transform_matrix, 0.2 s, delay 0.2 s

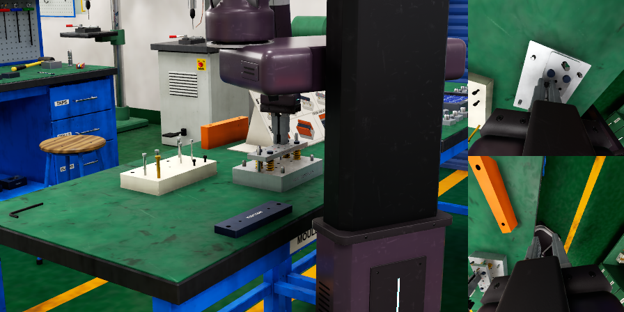R 329 -453 179, 1 0 -100, -63 -78 -1, 26. L 405 -76 96, 1 -1 -100, -76 -65 0, 10. Base. Camera -1123 713 487, 89 -38 -25, -40 -92 -2
right matrix: 0.777 -0.629 0.007 0.329 -0.629 -0.777 0.003 -0.453 0.003 -0.007 -1.000 0.179; gripper: 0.026
left matrix: 0.647 -0.762 0.006 0.405 -0.762 -0.647 -0.009 -0.076 0.011 0.001 -1.000 0.096; gripper: 0.010
base: 0.000 0.000 0.000

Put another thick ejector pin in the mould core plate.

right matrix: 0.777 -0.629 0.007 0.329 -0.629 -0.777 0.003 -0.453 0.004 -0.006 -1.000 0.179
left matrix: 0.647 -0.762 0.004 0.405 -0.762 -0.647 -0.009 -0.076 0.010 0.003 -1.000 0.096; gripper: 0.025
